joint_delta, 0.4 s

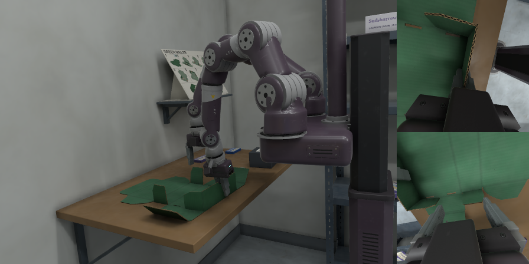R joints -12 50 5 99 1 27 -72, 470 -103 98, -2 0 -100, 99 -11 -2, 94. L joints -25 24 64 81 57 17 -127, 322 6 25, -8 -23 -97, -99 11 6, 7. Torso joints 761. Base. Camera -152 1031 433, 48 -87 -16, -88 -47 -8

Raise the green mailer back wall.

R507529487452497529496501 L502524483498488507515493 B500500500
